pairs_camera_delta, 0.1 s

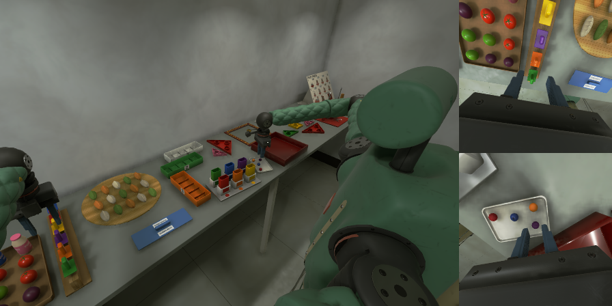R 180 7 1234, -2 84 53, -33 -51 79, 26. L -525 206 614, -2 85 53, 74 -35 57, 46. Base. Camera 1515, 2 -84 -54

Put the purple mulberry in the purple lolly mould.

R: position x=+0 y=+2 z=+2 rotation rx=+0.2 ry=+0.0 rz=+0.0 | L: position x=+0 y=+0 z=+0 | base forward=+0 left=+0 turn_left=+0.0
